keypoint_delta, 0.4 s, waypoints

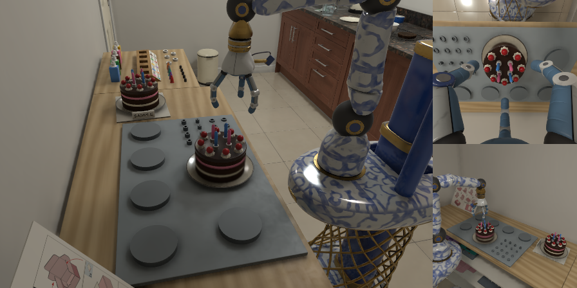R 64 394 826, 0 100 0, -29 0 -96, 100, tips 0 -58 147, 50 29 147, -50 29 147. Base. Camera 645, 1 55 84, 100 -2 0

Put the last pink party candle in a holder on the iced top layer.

done
